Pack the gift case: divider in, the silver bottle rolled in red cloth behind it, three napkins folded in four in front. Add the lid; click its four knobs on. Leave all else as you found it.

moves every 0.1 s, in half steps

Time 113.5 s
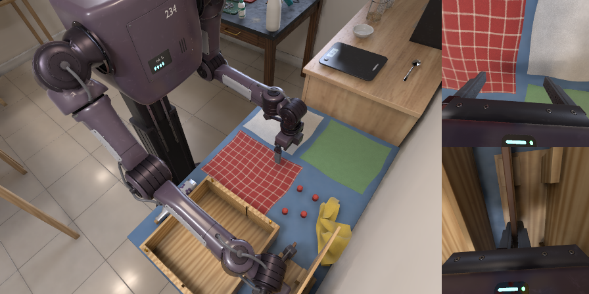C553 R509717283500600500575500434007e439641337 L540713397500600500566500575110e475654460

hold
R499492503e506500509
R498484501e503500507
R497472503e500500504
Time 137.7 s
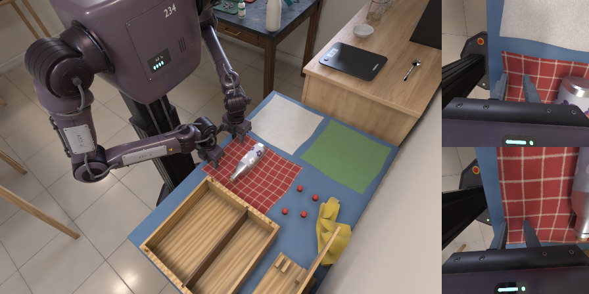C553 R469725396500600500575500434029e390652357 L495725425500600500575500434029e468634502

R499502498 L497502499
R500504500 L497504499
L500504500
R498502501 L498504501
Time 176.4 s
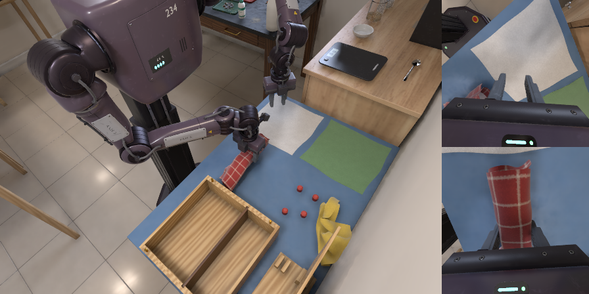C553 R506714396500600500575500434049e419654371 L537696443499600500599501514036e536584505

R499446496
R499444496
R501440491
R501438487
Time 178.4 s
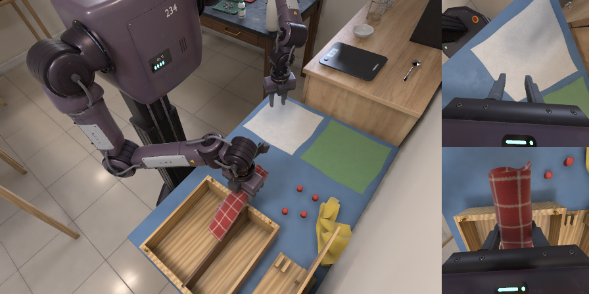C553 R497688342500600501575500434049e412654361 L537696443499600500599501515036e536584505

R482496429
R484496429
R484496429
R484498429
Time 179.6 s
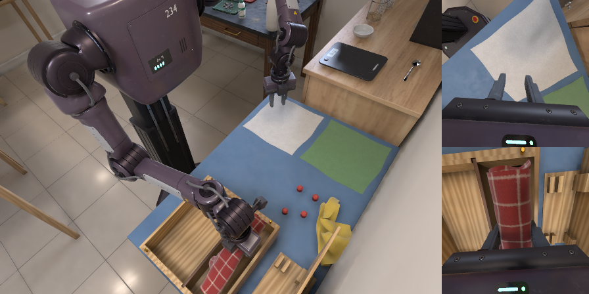C553 R492696307500600500575500434049e418653357 L537696443499600500599501515036e536584505

R496506501
hold
hold
hold
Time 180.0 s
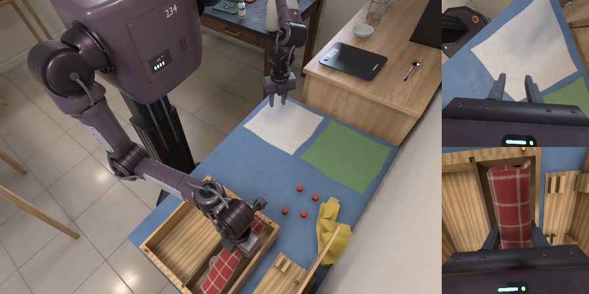C553 R492697307500600500575500434049e418653358 L537696443499600500599501515036e536584505

hold
hold
R495506498
R495518498
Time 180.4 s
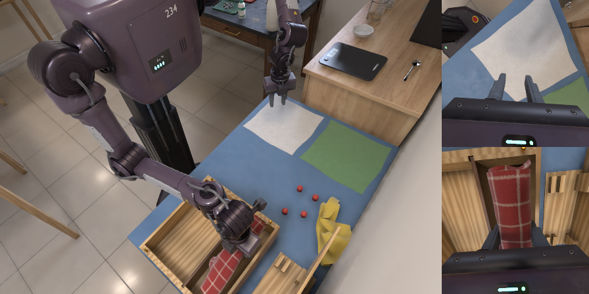C553 R492698307500600500575500434049e418653358 L537696443499600500599501515036e536584505

R493530499
R493538499
R495540498
R497542499
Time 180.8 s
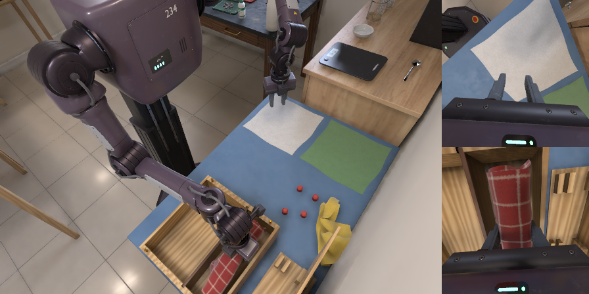C553 R492707307500600500575500434049e418654359 L537696443499600500599501515036e536584505

R497542499
R496538501
R494530502
R491524506
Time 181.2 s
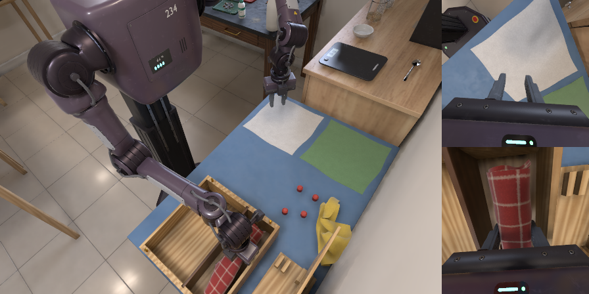C553 R491715307500600500575500434049e419654361 L537696443499600500599501515036e536584505

R490520506
R490518506
R490512506
R493508503
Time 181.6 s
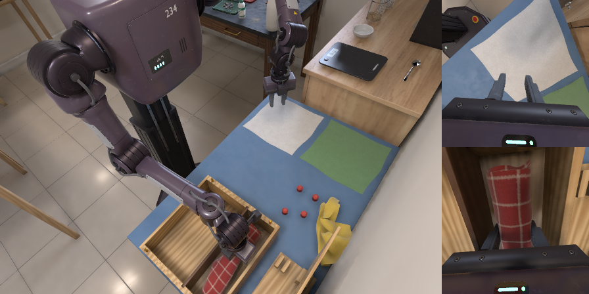C553 R489720308500600500575500434049e418654362 L537696443499600500599501515036e536584505

hold
hold
hold
R498498501
R498502501
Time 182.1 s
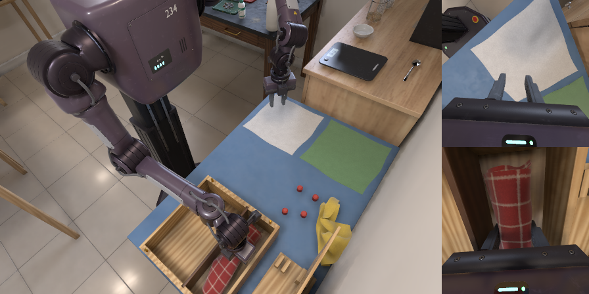C553 R489720308500600500575500434049e418654362 L537696443499600500599501515036e536584505

R496504501
R497504499
R497506499
R498506501
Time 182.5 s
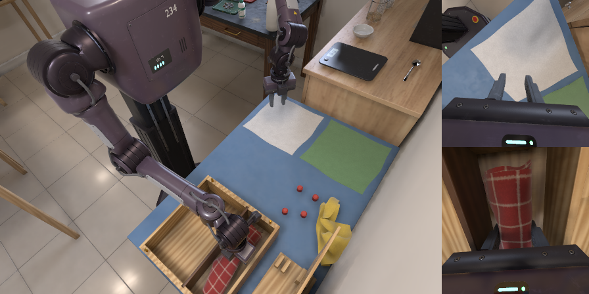C553 R489721308500600500575500434049e418654362 L537696443499600500599501515036e536584505

R497498499
hold
R498498501
hold
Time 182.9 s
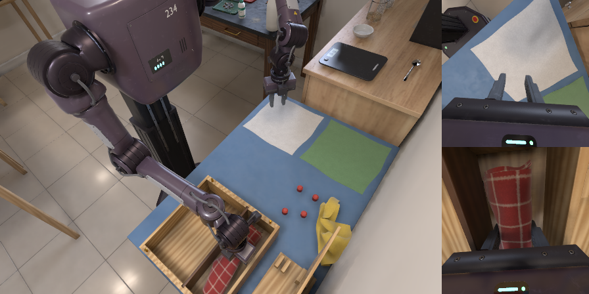C553 R490721308500600500575500434049e418654362 L537696443499600500599501514036e536584505

hold
hold
R497498499499500498508
R499500498499500498516
R501500497500500500500
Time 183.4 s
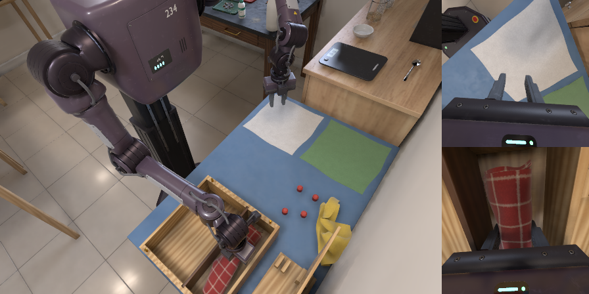C553 R490721308500600500575500434052e418654363 L537696443499600500599501515036e536584505

R501498497
R499498498
hold
hold
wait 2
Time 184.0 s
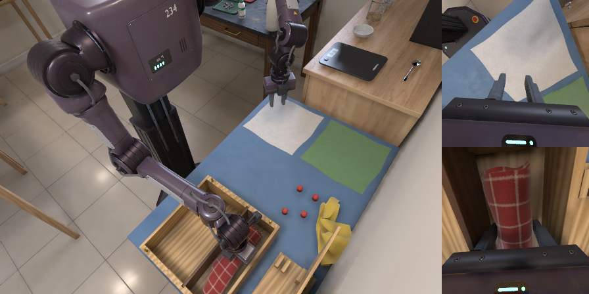C553 R490721308500600500575500434065e418654362 L537696443499600500599501514036e536584505

R497494499 L497502497500504500503
R497488499 L496506495500508500512
R498478501 L494512491500514500500
R498468501 L494518490500518500516
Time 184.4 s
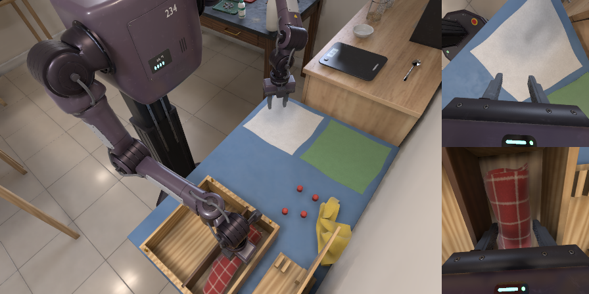C553 R490719308500600500575500434065e418654362 L536698442499600500600501508048e537585503

R496464500 L491520489499522498500
R496464500 L490522487499524498509
R498464501 L492522486500524500500
R498464501 L492520486500522500509
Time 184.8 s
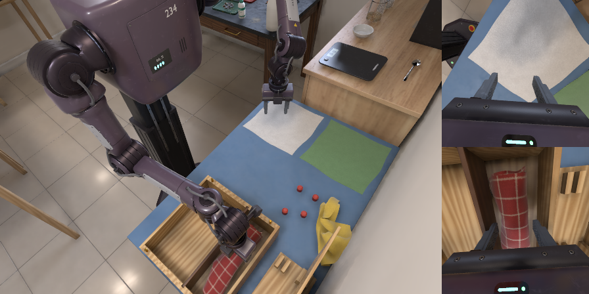C553 R490710308500600500575500434065e416654361 L535703438499600500599501488073e540589500

R498464501 L492520486500524500500
R496464501500500500497 L492522486500524500509
R493466505 L490522485499526498500
R489472511500500500493 L490522485499528498509
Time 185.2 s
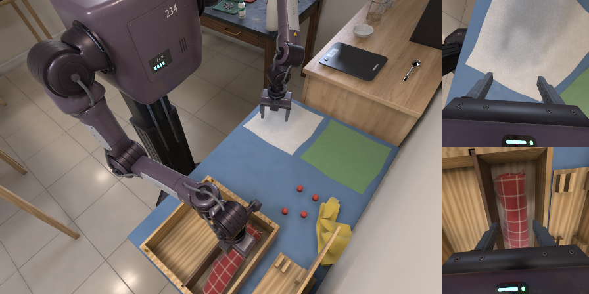C553 R489702309500600500575500434058e415654361 L533709435500600500595500469091e543593495

R487476516 L489522483500530500500
R484478519500500500496 L488522481500532500508
R482478520 L488520481500534500500
R482480520502500499496 L489520483499532498506
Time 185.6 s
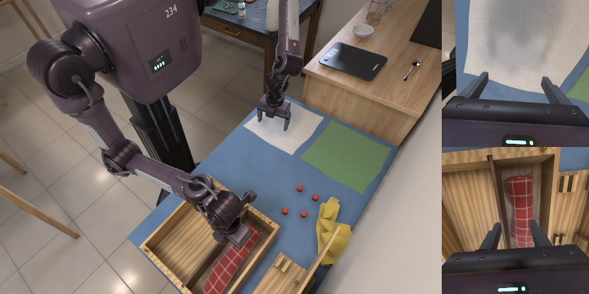C553 R486697313500600500575499434050e411655362 L531714431499600500584500446107e545597490

R481482523 L489520483499528498500
R478486526500500500497 L490518487500524500500
R475492529 L493516492500514500500
R472496533500500500497 L494514496500506500500e507506484
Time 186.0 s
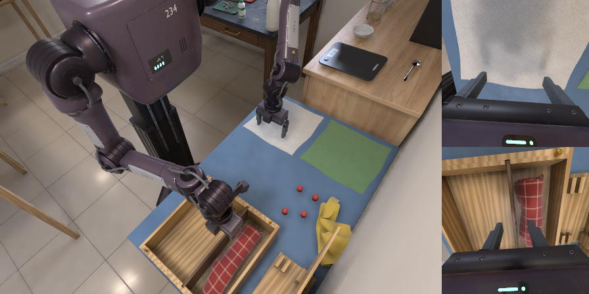C553 R482695318500600500575499434047e406655365 L530718429499600500575500434107e546601486

R471498535 L497512499
R469500536 L499510498
R469500536 L496512500
R469500534500500500495 L496512500
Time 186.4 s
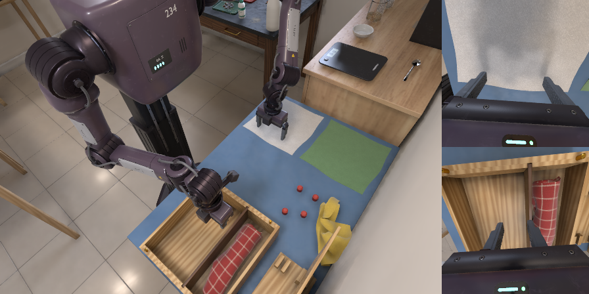C553 R475695327501600499575499434039e397654369 L530721428499600500575501434107e547602484

R469500534e464494508 L497510499
R469500536e464492508 L497510499
R470500534e467490509 L497512499
R474500532502500499497e470490510 L497510499
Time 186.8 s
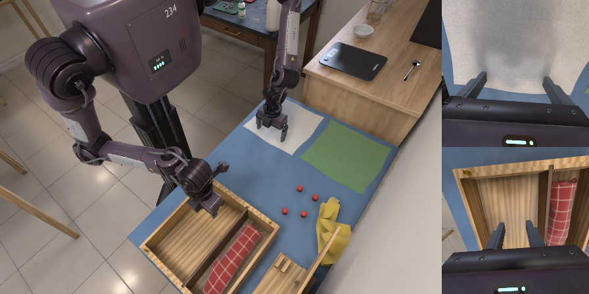C553 R469695335501600499575499434036e388652372 L530724428499600500575500434107e547603482

R479500523e479492506 L498508501
R484498515e486496503 L498504501
Re496498501
R496500501
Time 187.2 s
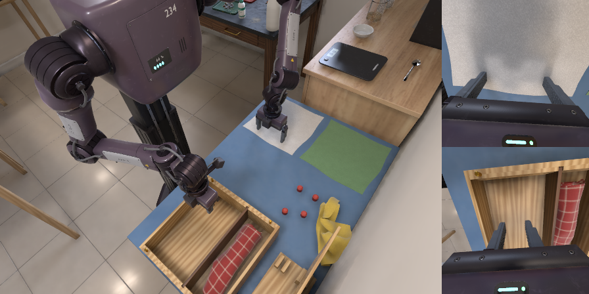C553 R467695338501600500575499434036e384651373 L530725428499600500575500434107e547604482

hold
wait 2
L497500499
L497502499
L498504501
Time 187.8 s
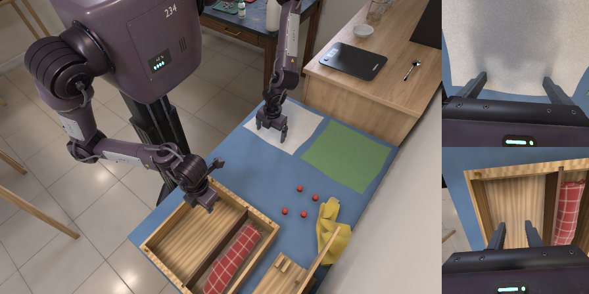C553 R467695338501600500575500434036e384651373 L530725428499600500575500434107e547604482

L498504501
L498504501
hold
L495504498
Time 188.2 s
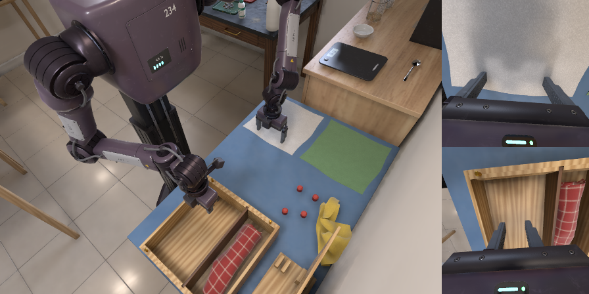C553 R467695338501600500575500434036e384651373 L530726428500600500575500434107e547604482

L491502493
L483502485
L478502479
L474502472
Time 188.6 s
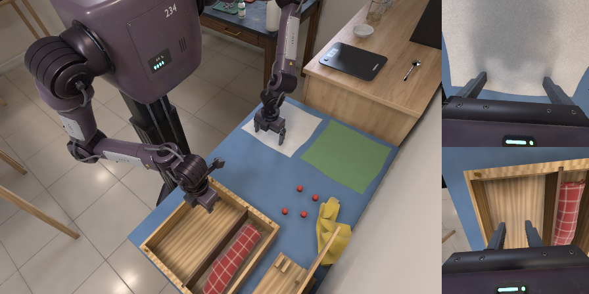C553 R467695338501600500575500434036e384651373 L527725425500600500575500434107e547606479

L469502465
L465502462
L463502463
L463502463
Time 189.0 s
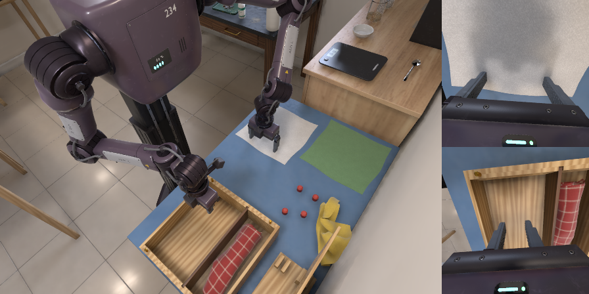C553 R467695338501600500575500434036e384651373 L521725417500600500575500434107e548611473

L465502462
L465502460
L465502460
L465502462
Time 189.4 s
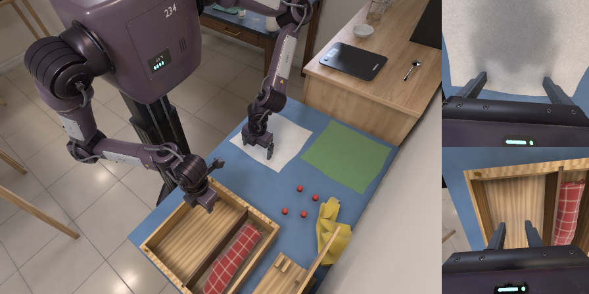C553 R467695338501600500575500434036e384651373 L514725409500600500575500434107e547616465

L465502462
L463502463
L463504463
L465502462
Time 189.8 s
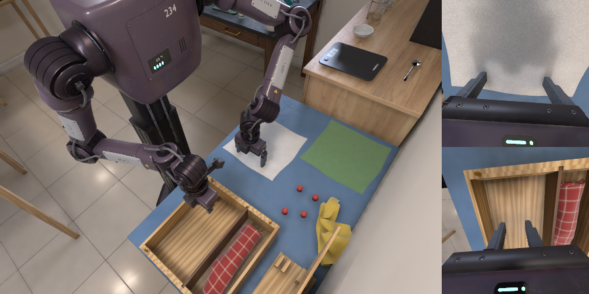C553 R467695338501600500575500434036e384651373 L506725400500600500575500434107e545621456

L465502462
L467502461
L465502462
L465502462
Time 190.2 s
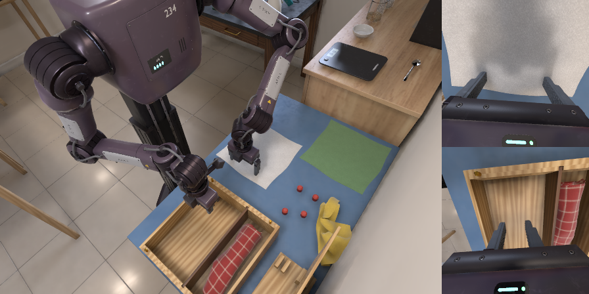C553 R467695338501600500575500434036e384651373 L499725391500600500575500434107e542625448

L465502462
L466502464
L466504464
L466504464
